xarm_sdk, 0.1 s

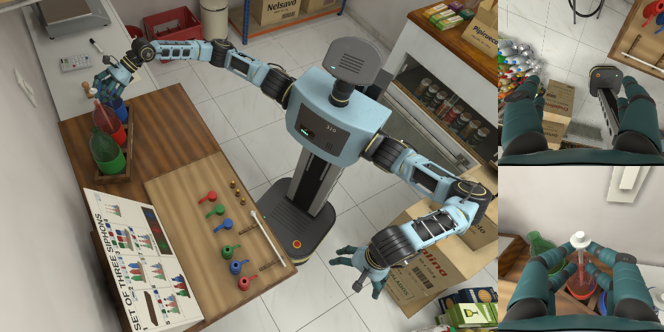R 529 -669 292, 87 -16 -47, -18 -98 0, 12, tips 19 -14 131, 19 14 131, -19 14 131, -19 -13 131. L 465 346 290, 0 0 -100, 0 -100 0, 112, tips 19 66 131, 19 -66 131, -19 -66 131, -19 66 131. Base. Camera 867 230 1165, -45 -31 -84, -64 76 7
right.set_servo_cartesian([529.3, -668.9, 292.0, -179.8, -62.3, -10.8])
right.set_gripper_position(90)
right.move_thumb(18.5, -14.2, 131.1)
right.move_index(18.6, 13.7, 131.0)
right.move_middle(-18.6, 13.9, 131.2)
right.move_ring(-18.6, -13.5, 130.8)
left.set_servo_cartesian([464.7, 345.8, 289.9, -180.0, 0.1, 0.1])
left.set_gripper_position(850)
left.move_thumb(18.6, 66.1, 131.0)
left.move_index(18.6, -66.1, 131.0)
left.move_middle(-18.6, -66.1, 131.0)
left.move_ring(-18.6, 66.1, 131.0)
base.move(0.0, 0.0, 0.0)

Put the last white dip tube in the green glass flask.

right.set_servo_cartesian([526.3, -668.2, 269.3, -179.9, -51.6, -11.2])
right.set_gripper_position(87)
right.move_index(18.6, 13.1, 130.6)
right.move_middle(-18.6, 14.0, 131.1)
right.move_ring(-18.6, -13.2, 130.5)
left.set_servo_cartesian([464.7, 345.9, 289.9, -180.1, 0.1, 0.1])
base.move(0.0, -0.1, 0.0)
